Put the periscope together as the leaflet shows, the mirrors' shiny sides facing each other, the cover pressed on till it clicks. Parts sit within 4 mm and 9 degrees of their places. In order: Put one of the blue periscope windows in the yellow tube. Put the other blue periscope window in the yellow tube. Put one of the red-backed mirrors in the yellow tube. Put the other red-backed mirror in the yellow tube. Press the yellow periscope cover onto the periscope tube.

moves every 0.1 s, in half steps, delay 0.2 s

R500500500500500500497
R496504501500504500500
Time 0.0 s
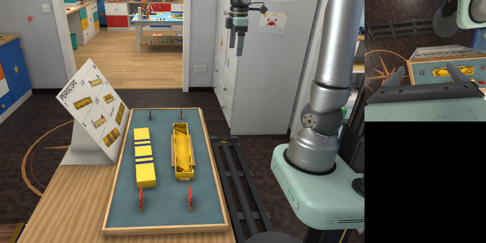C530 R553570514500600500505500400110e604503439

R490510503500508500492
R478522504500518500500
R466534505500530500487
R453548508500540500500
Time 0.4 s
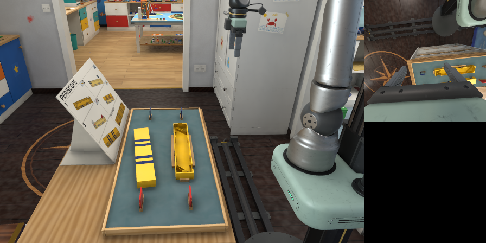C530 R552571514500600500501500400099e603503440

R442560509500550500487
R437566511500554500500
R435568511500556500487
R435568511501558502500
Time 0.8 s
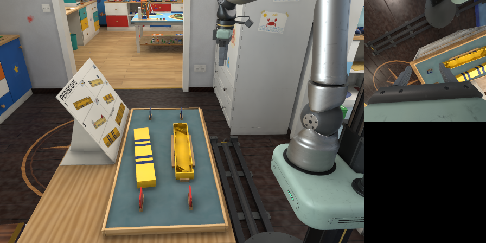C530 R541583516500600500467500406073e598504447

R435568511501558502486
R435568511500558500500
R433568512500558500487
R433568512502558501500
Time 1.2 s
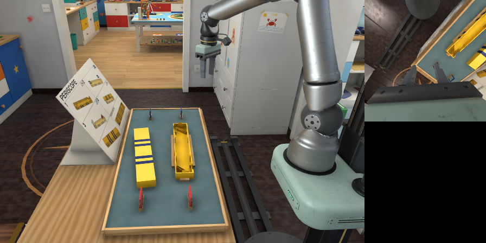C530 R526598518500600499430500429046e587508457

R434568509502556501490
R439568510501554502500
R445566510501548502496
R458564507500538500500
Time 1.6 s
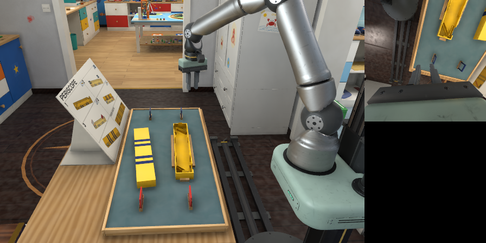C530 R511614521500600500406500465023e574515465

R470562504500526500500
R483554505501516502500
R492544502501508502500
R496532501e493512512
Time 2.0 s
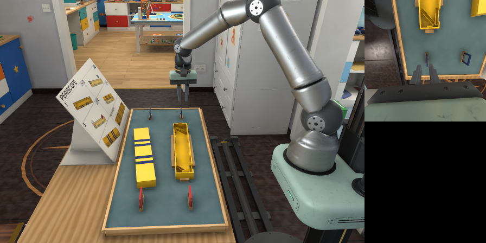C530 R503628522500600500400500491019e562524470

R498520499e496508509
R500510500e499502504
hold
hold
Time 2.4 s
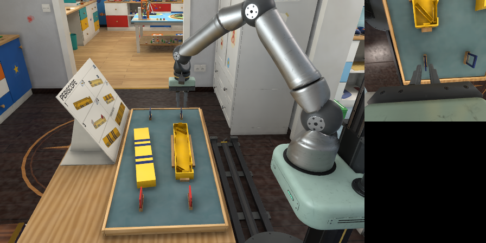C530 R502634522500600500400500493019e560527473

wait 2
R500500500500502500500
R500504500
R500506500500504500500
R500508500
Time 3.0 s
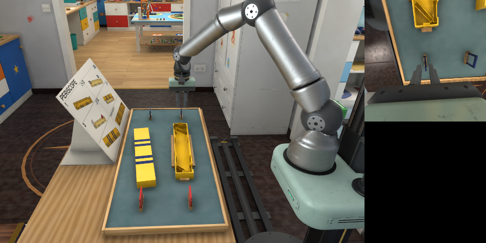C530 R502634522500600500400500494019e560527473

R500510500
R500512500
R500512500
R500512500
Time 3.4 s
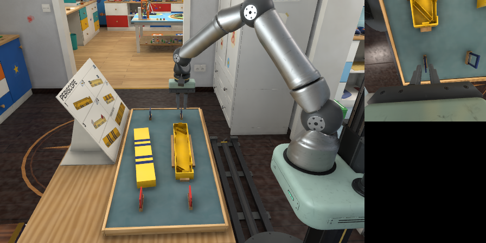C530 R502636523500600500400500495019e559527473

R500512500
R500510500
R500510500
R500510500
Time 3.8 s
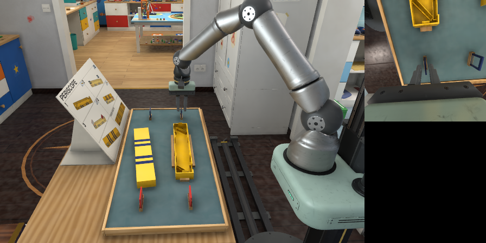C530 R502639522500600500400500495019e558528474

hold
hold
R500500500500500500481
hold
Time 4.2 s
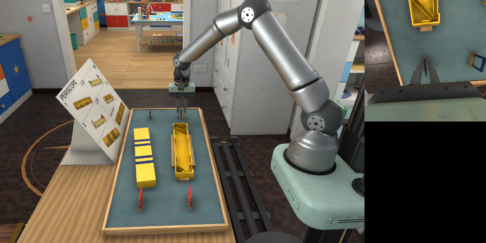C530 R502641523500600500400500495019e557529475

hold
hold
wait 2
R500488500
R499474498
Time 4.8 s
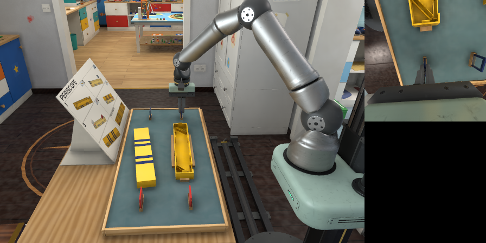C530 R502641523500600500400500495003e557529475

R499454496
R498442492
R496446476
R491460457
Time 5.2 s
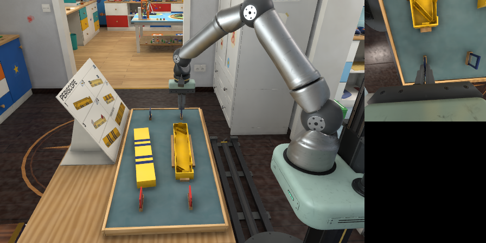C530 R502635522500600500400500495003e559527473

R486478431
R483492411
R482498408
R484500415
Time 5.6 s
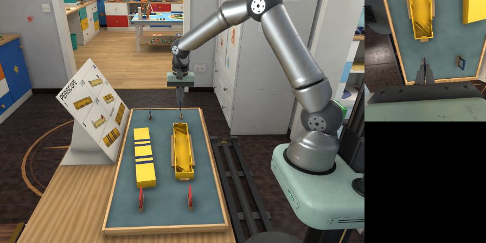C530 R500626513500600500400500495003e562521466

R488504431
R490512445
R493524465
R495534483
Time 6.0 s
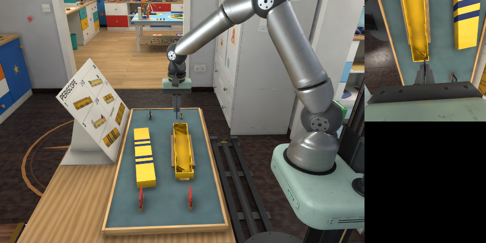C530 R496626494500600500400500495003e563518457

R498530494
R499518498
R500508500
hold
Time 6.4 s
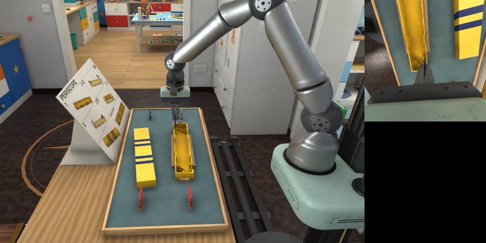C530 R495632489500600500400500496003e560519456

hold
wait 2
R500502500
R499504502499498498500e498504509
R499508502e496506509
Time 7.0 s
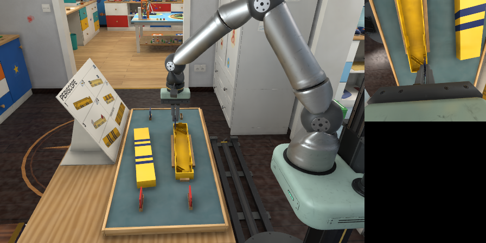C530 R495633489500600500400500495003e559519456

R501510502e495506505
R499512498e497504503
R500512500
R500510500
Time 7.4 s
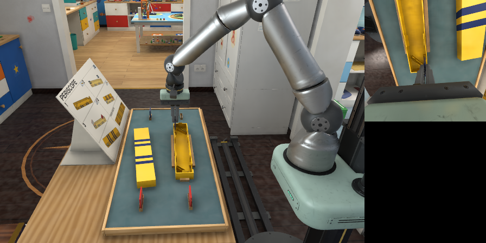C530 R495635489501600500400501495003e559521458

R500510500
R500510500
R500512500
R500512500
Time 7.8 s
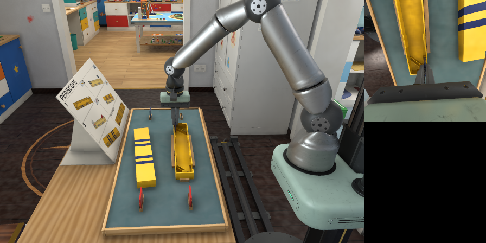C530 R495637489501600500400501495003e558521458

R500508500
R500504500
hold
hold
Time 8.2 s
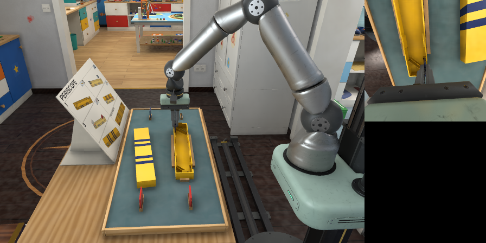C530 R495640489501600500400501495003e557522459

R500500500500500500515
hold
hold
hold
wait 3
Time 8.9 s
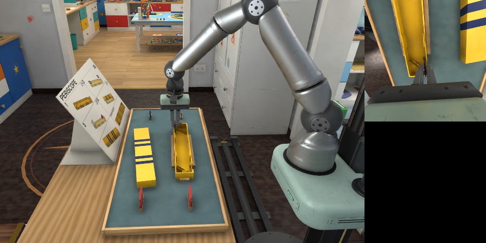C530 R495640489501600500400501495018e557522459

hold
R500490500
R500478500
R499462502
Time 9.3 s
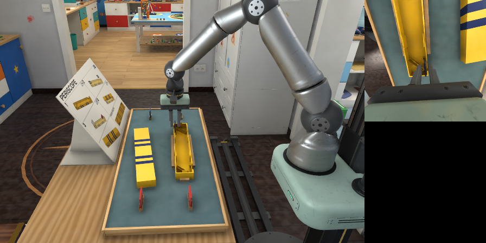C530 R495639489501600500400501495018e557522459

R493452506
R484456517
R475470529
R459486548
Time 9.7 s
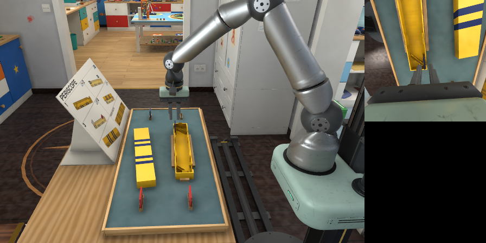C530 R494631490500600500400500495018e560520457

R445496560
R437500568
R436500573
R439502568
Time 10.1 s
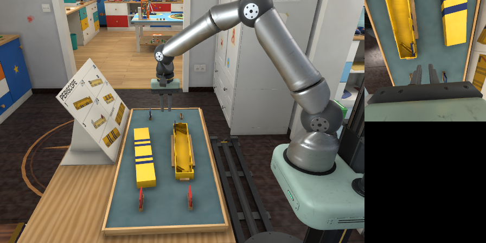C530 R484628502501600499400501495018e555525462

R445502560
R457506551502500501500
R467514540
R478526525
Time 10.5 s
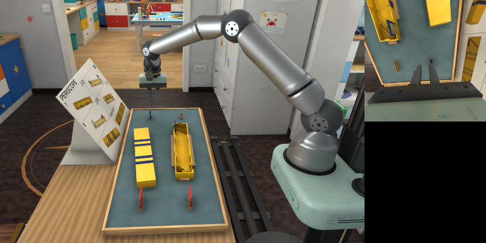C530 R471628516501600499400501495018e544538470

R487532512
R493524506
R498516501
R500508500
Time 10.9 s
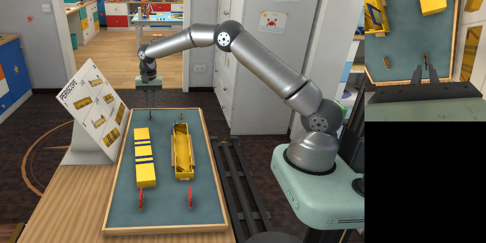C530 R467633521501600500400501495018e540547474

hold
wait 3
R500502500
R500504500
R500508500
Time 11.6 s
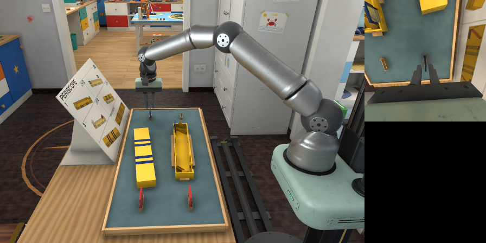C530 R467635521500600500400500495018e539548475

R500510500
R500512500
R500512500
R500510500
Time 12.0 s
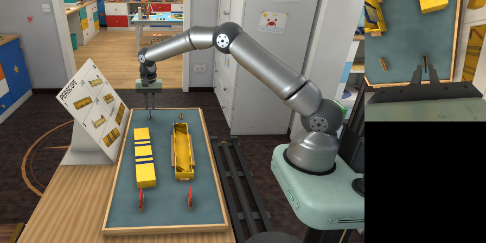C530 R467636521500600500400500495018e539548475

R500510500
R500512500
R500512500
R500508500
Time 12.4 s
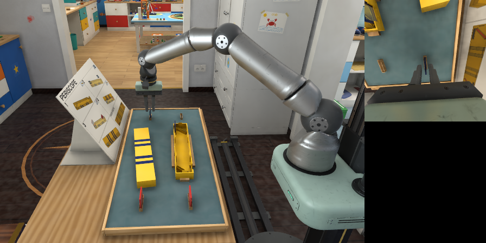C530 R467639521500600500400500495018e538549475

hold
hold
R500500500500500500482
hold
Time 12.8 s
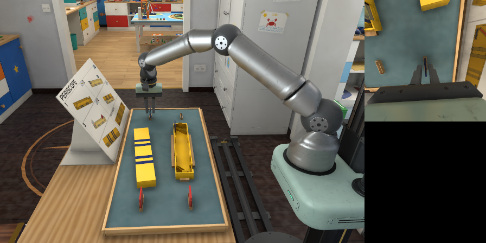C530 R467641521500600500400500495018e538550475

hold
R500500500
hold
hold
R500488500
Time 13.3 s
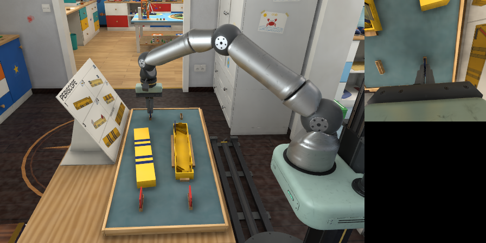C530 R467641521500600500400500495003e538550475

R500474500
R501454498
R504442491
R510446477
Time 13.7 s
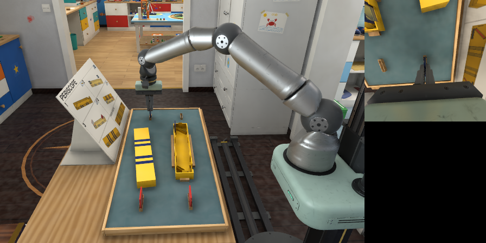C530 R467637521500600500400500495003e538549475

R516460460e526454481
R527478439
R537492422
R541498406
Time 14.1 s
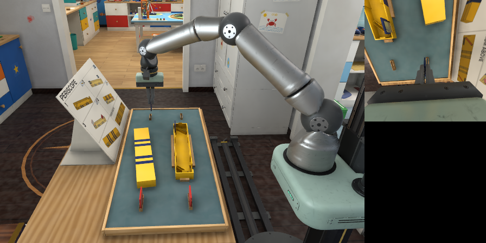C530 R469626514500600501400500495003e543541471

R543498404
R543498404
R542500402
R544500401
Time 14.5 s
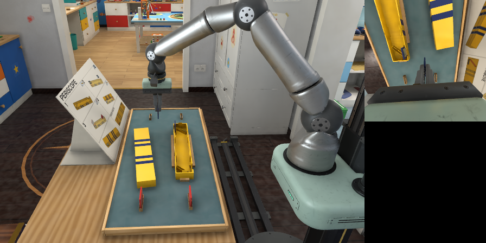C530 R479626494500600501400500495003e551527461

R545500403
R543500404
R542500402
R544500401
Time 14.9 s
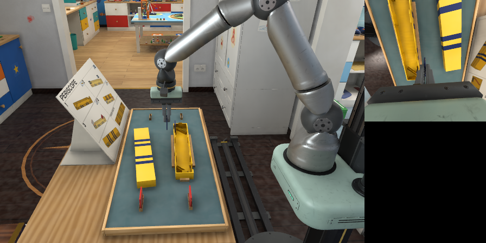C530 R489626472500600501400500495003e559518450

R543500404498500501500
R543500404
R543498406
R539500413
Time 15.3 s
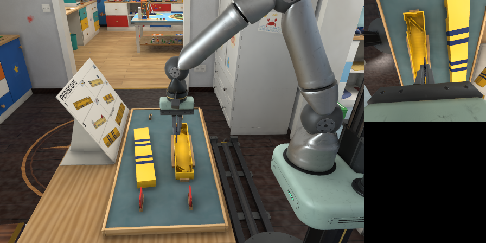C530 R498626450500600500400500495003e568512440

R533502423
R527504437
R522512451
R515524469
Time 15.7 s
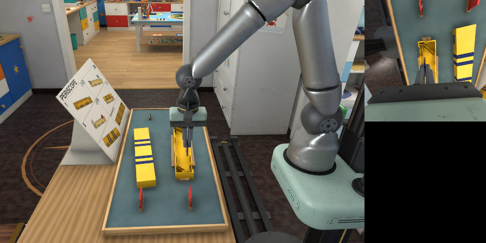C530 R507626432500600500400500495003e575508434

R506532484
R502528493
R500518500
R501508502
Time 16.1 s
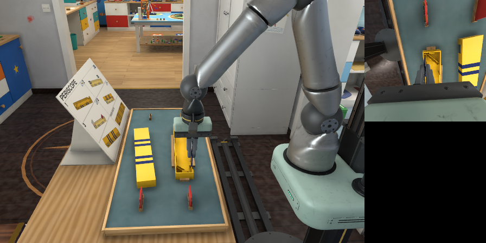C530 R509632426500600500400500495003e574509432

hold
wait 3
R498502501
R498506499502502499500
R498508499e491504504
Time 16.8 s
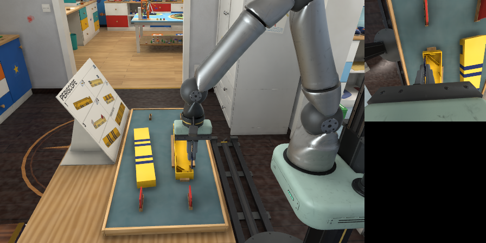C530 R509633426500600500400500495003e572509432

R500510500
R501512502
R500512500
R500510500
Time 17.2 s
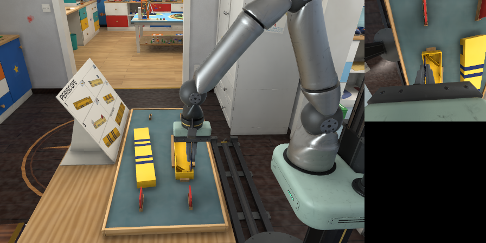C530 R509635426500600501400500496003e571510432

R500510500
R500512500
R500512500
R500510500
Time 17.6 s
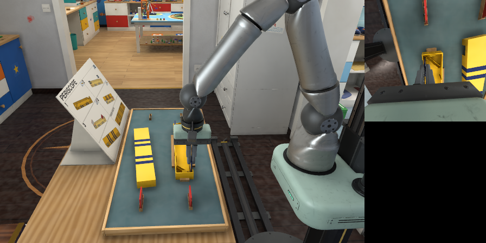C530 R509637426500600501400500496003e569511432

R500508500
hold
hold
R500502500500500500515
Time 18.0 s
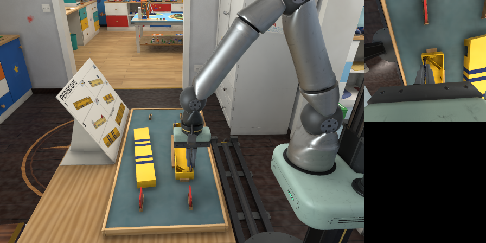C530 R509640426500600501400500496003e567512432

hold
hold
hold
hold
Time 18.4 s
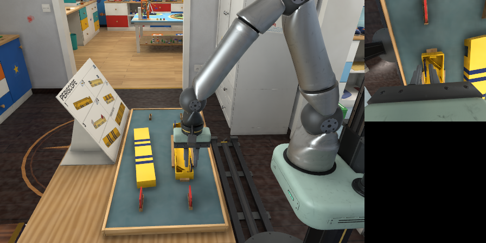C530 R509640426500600501400500496018e567512432

hold
R500488500
R500476500
R501460496
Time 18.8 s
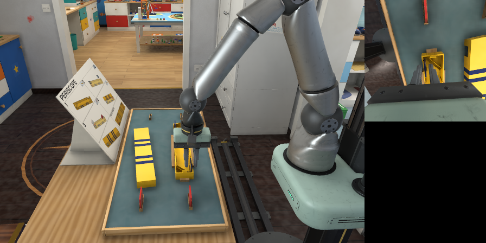C530 R509640426500600501400500496018e567512432

R499450490
R498456476
R499470457
R497486435
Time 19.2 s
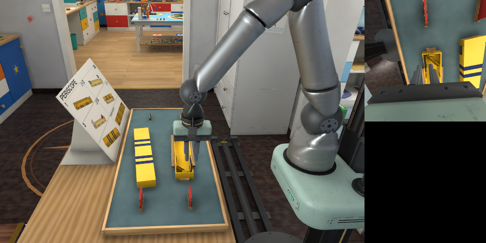C530 R509632425500600501400500496018e573509432

R496496416
R495500412
R496502416
R498506430
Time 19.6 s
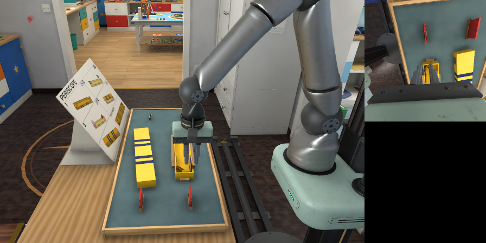C530 R508628411500600501400500496018e574509428

R498514445498498501500
R499524465
R499532482
R500526492
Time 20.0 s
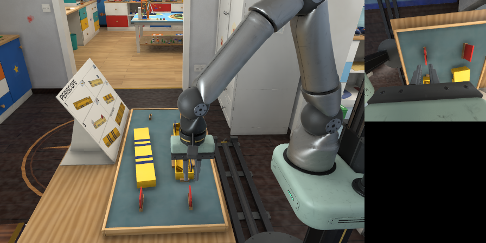C530 R508629395500600500400500495018e570511422

R499516498
R500508500
hold
hold
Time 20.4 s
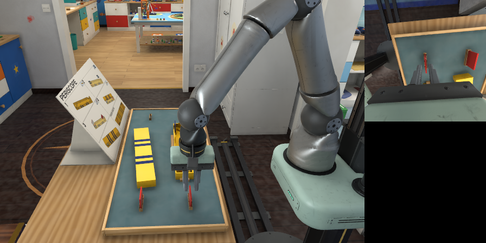C530 R508635392500600500400500495018e567513420

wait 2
R501502502
R499504502
R498508501
R500510500
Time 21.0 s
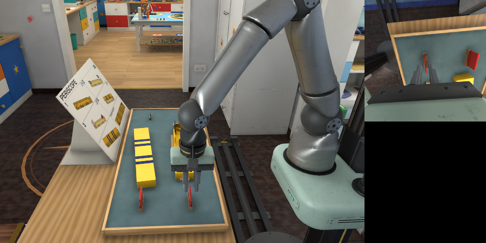C530 R508635393500600500400500495018e566513420

R500510500
R500510500
R500512500
R500512500
